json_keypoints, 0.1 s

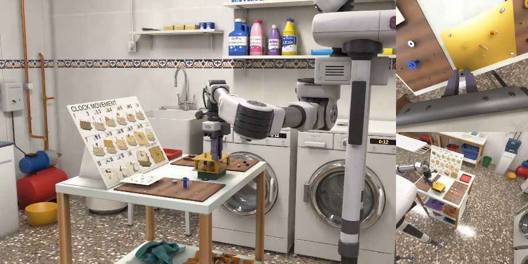R 560 49 82, 0 0 -100, -19 -98 0, 15. Base. Camera 53 1456 403, 37 -91 -16, -93 -38 0
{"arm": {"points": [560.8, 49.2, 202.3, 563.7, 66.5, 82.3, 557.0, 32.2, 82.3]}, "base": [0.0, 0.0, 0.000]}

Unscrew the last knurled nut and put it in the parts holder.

{"arm": {"points": [559.9, 49.0, 202.3, 557.1, 58.8, 82.3, 561.7, 39.1, 82.3]}, "base": [0.0, -0.2, 0.000]}
